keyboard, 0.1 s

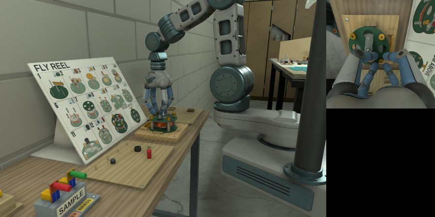R -19 243 926, 0 100 0, -44 0 90, 26, tips 0 -23 157, 22 0 157, 0 22 157, -20 0 157. Base. Camera 317, 0 25 97, 100 1 0

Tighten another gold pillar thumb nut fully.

> r2 x13 thumb 0 5 -2 index -7 0 -4 middle 0 -7 -3 ring 7 0 -3
